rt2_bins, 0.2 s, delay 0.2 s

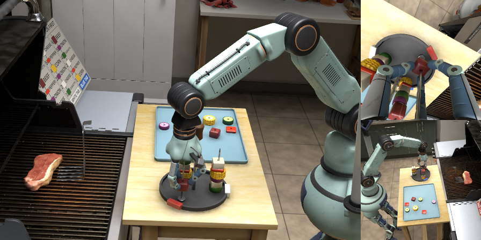R 378 387 1018, -1 -5 -100, 96 29 -2, 33, tips 0 -23 146, 22 12 147, -21 13 147. Base. Camera 18 1499 1832, 28 -83 -47, -94 -35 6

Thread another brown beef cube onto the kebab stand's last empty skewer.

0 128 128 128 128 128 128 198 128 124 129 137 130 130 120 131 130 128 128 128
